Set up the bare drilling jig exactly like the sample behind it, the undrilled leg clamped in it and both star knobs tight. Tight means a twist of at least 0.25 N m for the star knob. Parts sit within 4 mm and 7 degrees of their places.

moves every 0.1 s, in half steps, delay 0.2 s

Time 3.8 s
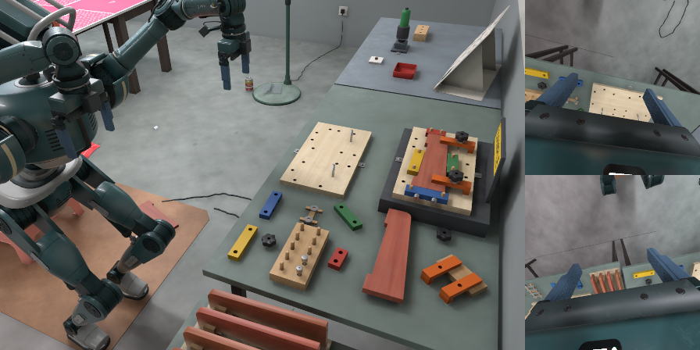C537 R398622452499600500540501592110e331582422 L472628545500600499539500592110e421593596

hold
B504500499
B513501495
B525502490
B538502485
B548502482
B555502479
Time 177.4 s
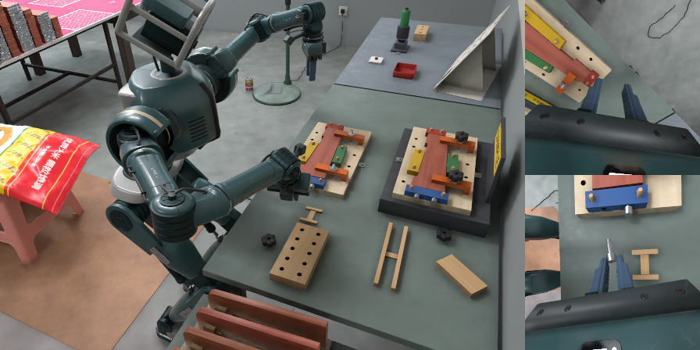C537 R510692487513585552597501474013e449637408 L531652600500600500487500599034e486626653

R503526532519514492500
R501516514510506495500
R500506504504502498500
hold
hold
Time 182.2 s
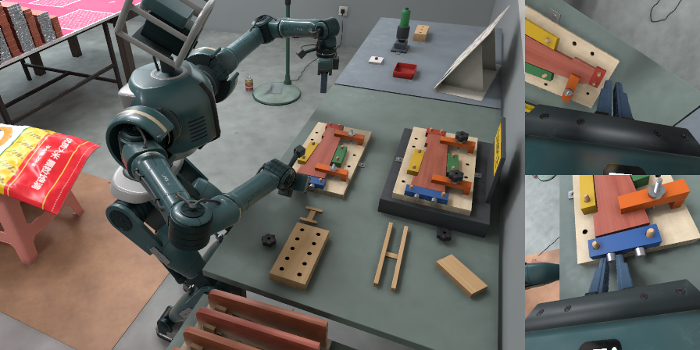C537 R515698506528571565592501461013e455646412 L545666597499600500515500599001e492626650

L539574490500524498500e522504482
L524560494498514498500
L510546497498508498500
L504524500
hold
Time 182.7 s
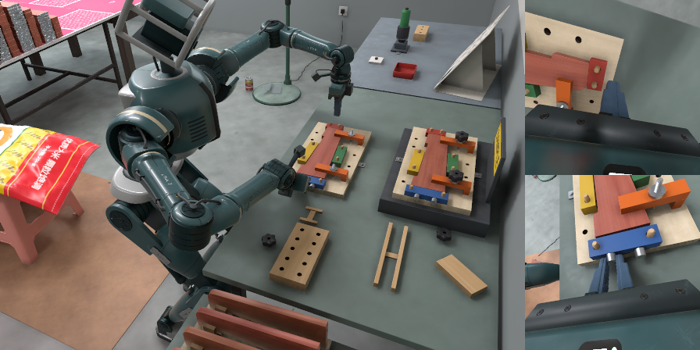C537 R515698507528571565592501461013e456647412 L556687595500600500538500592000e499628644

hold
hold
L500510500502498500500
L500522498
L500528498
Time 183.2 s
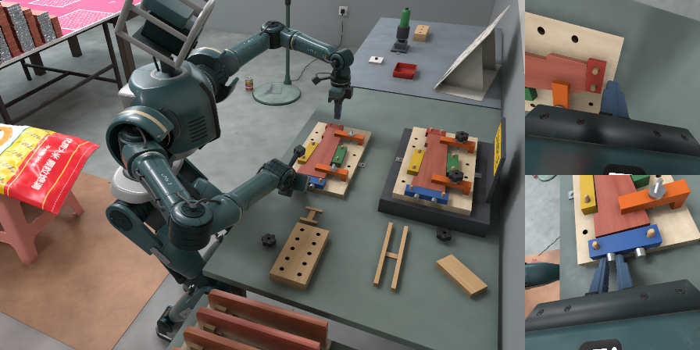C537 R515698507528571565592501461013e456647412 L556689595501600500539500592000e500629644

L498528498
L498520496
L497510494
L499504494
L499502494
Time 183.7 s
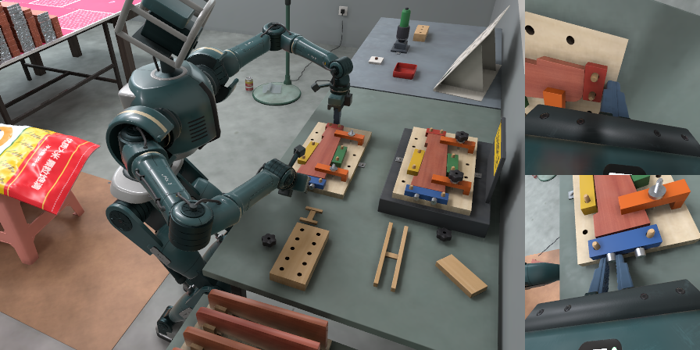C537 R515698507528571565592501461013e456647412 L556695594501600500538499592000e501631643

L497500494
L497500494
hold
hold
hold
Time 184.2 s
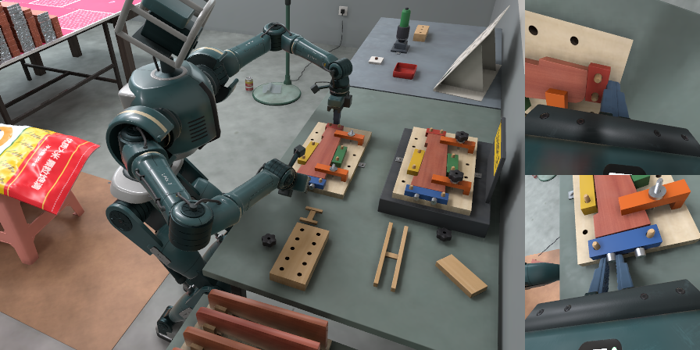C537 R515698507528571565592501461013e456647412 L556696593501600500538499592000e501631643

R500500500500500500513 L498500498
R500498498
R495488488
R490478479498498500500
R488472473492488503500 L500498502
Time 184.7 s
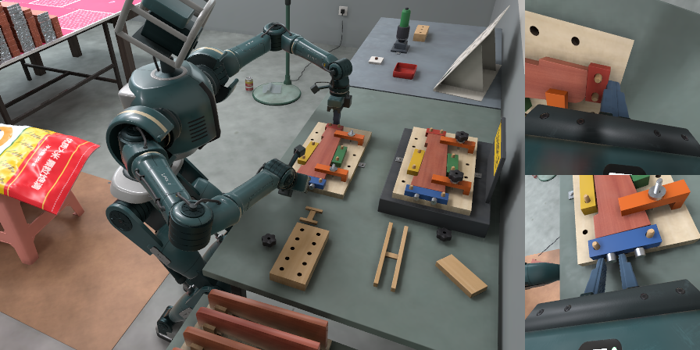C537 R515698506527571565592501461026e455646412 L556696592501600500538499592000e501631643

R483470465486474503500 L503494506
R473474446476452504500 L505478508
R463480427468434505526 L503462506
R458486415464424501500e506468503 L498448504e496494502
R458492409459420496500 L492436505500496500500e490480505
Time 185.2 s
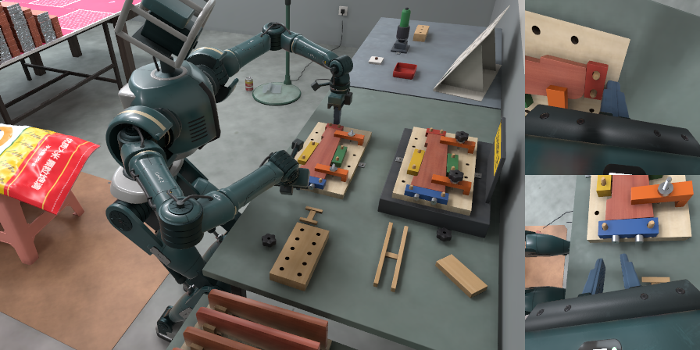C537 R510691495509580559599499487027e452642410 L556693593501600500538500592000e501630643

R461498405459420490500 L475420508500492500500
R465500403462420483500 L457408512500486500500
R469504404466420479500 L441408515500482502500
R474508408468424475500 L433412518500480502500
R479512418474432474500 L431418518500478502500
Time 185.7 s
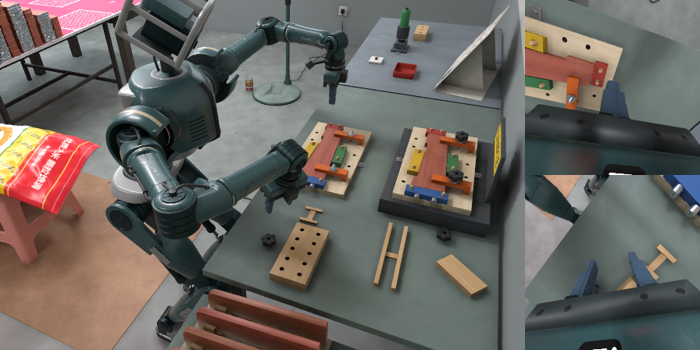C537 R499689469485596524581498558052e451635409 L549672596501600500531500595000e496626646

R484516429480442476500 L433428516500480502500
R488522451486458483500 L449448513500484502500
R491524471493474489500e469502491 L465466509500490502500
R499516486497486494500 L482484504500494502500
L494494501
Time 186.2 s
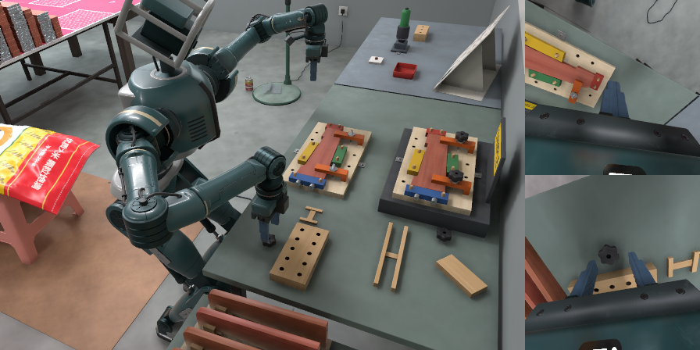C537 R494693451499600501540500592052e438636404 L533653600501600500514500599000e488627652

hold
hold
R496508502
R494516503498498500500
R496520500
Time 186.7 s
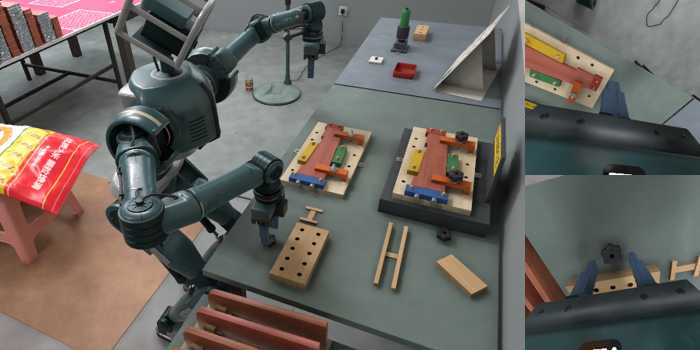C537 R494694450501600500536500593052e436635403 L531651600500600500513500599000e487627653

R498520500
R500520500
R500518502500500502460
R500512500500500500460
R500504500500500500460
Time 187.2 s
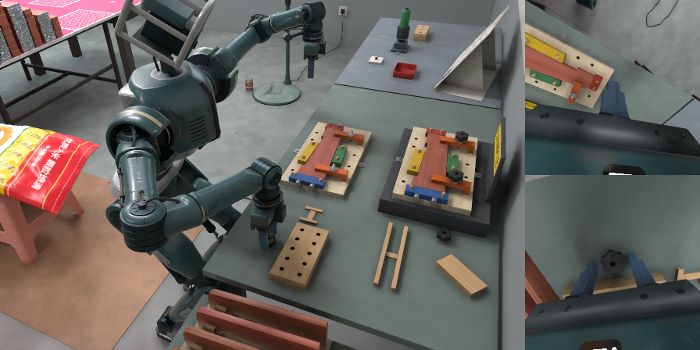C537 R493700450500600499535501594052e436637403 L531652600500600500513500599000e487627653

R500500500500500500461
R502496502
R507482509500496500500
R518466524500492500500
R539456553500482500500
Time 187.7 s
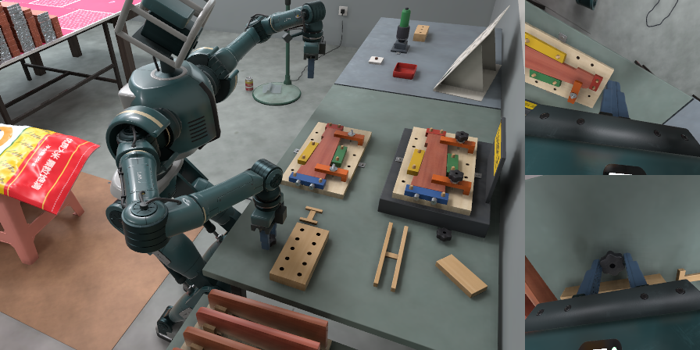C537 R494700451500600499535501594038e436638403 L531652600500600500513500599000e487627653

R557454577500472500500
R569460594500466500500
R571464600500466500500e602476567
R573468602500466500500e597472580
R575470602502464498500
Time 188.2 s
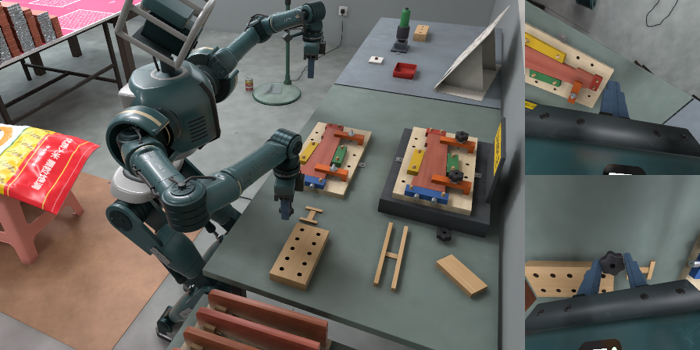C537 R508689469500600499512501599038e455633412 L531652600500600500513500599000e487627653

R575474602502464498500
R573476602500464498500
R573482598500464498500
R571486594502466498500
R559492581502472498500
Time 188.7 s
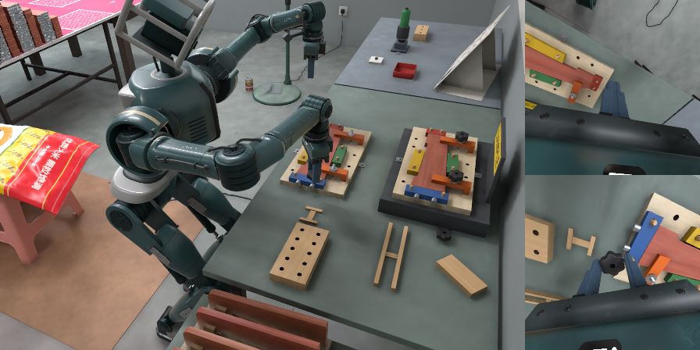C537 R528681498500600499478501598038e479628437 L531652600500600500513500599000e487627653

R548500564500476498500
R538510545500482498500
R527518530500490498500
R513514515500496498500
hold
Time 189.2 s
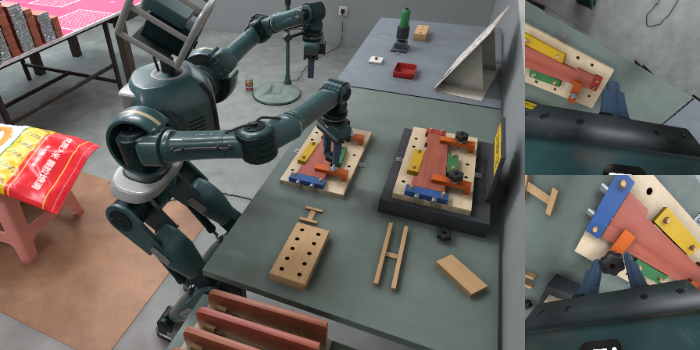C537 R542681516500600499457500590038e489629462 L531652600500600500513500599000e487627653

hold
hold
hold
R504504496
R507508493500500502500
R505514493
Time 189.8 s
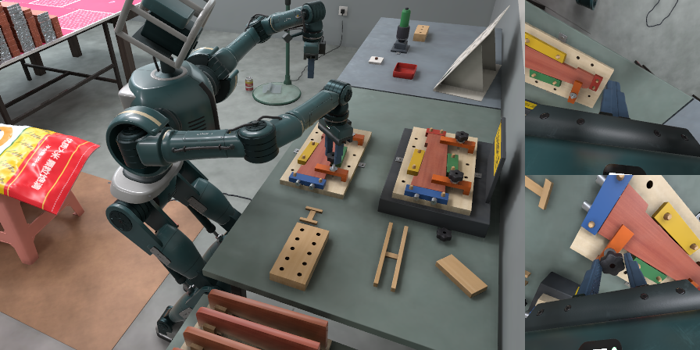C537 R543682517501600499456501590038e490630464 L531652600500600500513500599000e487627653

R502516498
R500516500
R500516500
hold
hold
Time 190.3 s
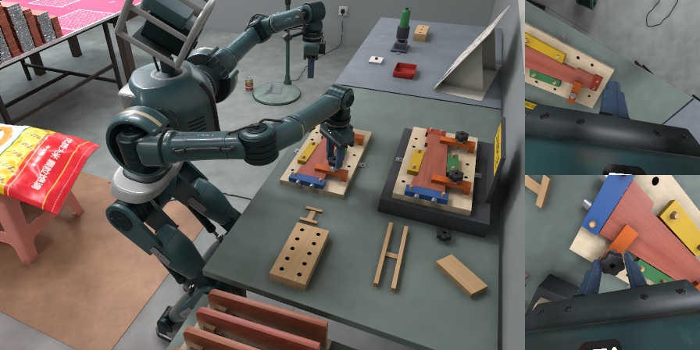C537 R544686516500600499456500590038e490632464 L531652600500600500513500599000e487627653

hold
R500500498500526500500
R500500498500556500500
R500500498500582500500
R500500498500602500500
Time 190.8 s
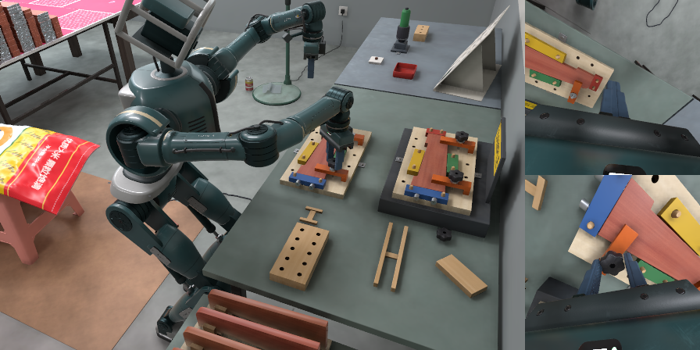C537 R544687516500600500463500593038e490633464 L531652600500600500513500599000e487627653

R500500498500610500500
R502500498500612500500
R502500498500614500500
R502500498500614500500
R502500498500612500500
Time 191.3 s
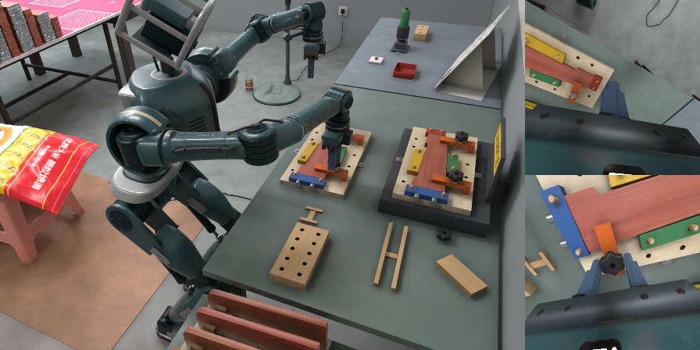C537 R544687516500600499552500585038e490632464 L531652600500600500513500599000e487627653

R502500498502612500500e498486498
R502500498502614500500
R502500498500614500500
R502500498500612500500
R502500498500612500500
